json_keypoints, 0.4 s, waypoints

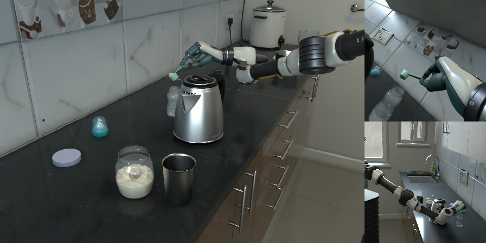R 353 -807 175, 82 -18 -55, 54 -9 84, 0, tips 18 42 124, 16 53 125, 7 45 63, -10 43 56, -22 41 51. Camera 685 302 488, -26 -87 -42, -96 28 1
{"arm": {"points": [255.0, -785.0, 240.6, 347.5, -806.4, 166.6, 358.4, -808.1, 183.3], "thumb": [18.2, 41.6, 123.8], "index": [16.5, 53.3, 125.1], "middle": [6.6, 44.8, 63.2], "ring": [-10.1, 43.1, 55.9], "little": [-21.8, 41.4, 51.2]}}

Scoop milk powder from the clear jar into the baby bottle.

{"arm": {"points": [253.2, -784.3, 240.1, 345.7, -806.9, 166.4, 356.5, -808.3, 183.1], "thumb": [17.2, 55.6, 117.8], "index": [18.9, 37.4, 118.2], "middle": [6.6, 44.3, 63.2], "ring": [-10.2, 43.4, 55.7], "little": [-21.3, 41.1, 51.8]}}
